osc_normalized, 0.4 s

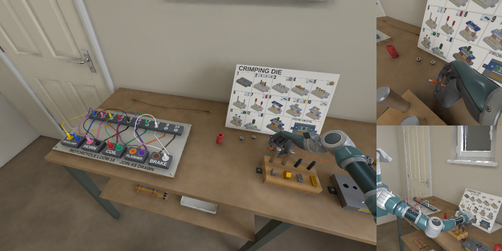R 648 -227 866, -15 52 -84, 96 29 2, 0, tips 18 35 106, 21 55 108, 6 43 65, -9 41 58, -21 41 53. Base. Camera 134 15 1431, 70 18 -69, 24 -97 0

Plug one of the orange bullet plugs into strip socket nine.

[-0.001, 0.000, 0.063, 0.000, 0.000, 0.000, 1.00, 0.000, 0.000, 0.000, -0.003, 0.005, 0.008, 0.000, 0.007, -0.010, 0.000, 0.000, 0.000, -0.002, 0.007, -0.011, 0.000, 0.000, 0.000]
